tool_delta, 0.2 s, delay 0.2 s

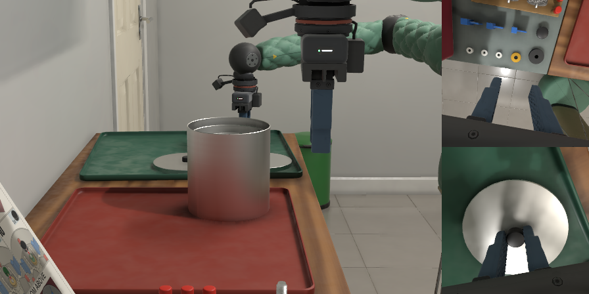R 65 452 2009, 0 100 0, 26 0 96, 23. L 114 192 828, 0 100 0, 9 0 100, 38. Base. Camera 479, 0 24 97, 100 0 0

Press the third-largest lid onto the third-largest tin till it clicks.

R499494489500500500478 L500500500500500500500 B500500500
